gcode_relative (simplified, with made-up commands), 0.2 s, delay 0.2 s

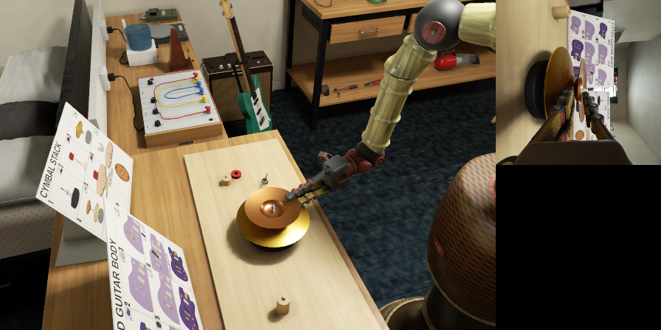R 585 -129 115, 88 45 -17, 15 8 99, 16. Base. Camera 733 647 921, -2 -75 -66, -100 5 -2

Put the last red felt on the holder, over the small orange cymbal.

G91 G1 X-14.6 Y-6.9 Z2.7
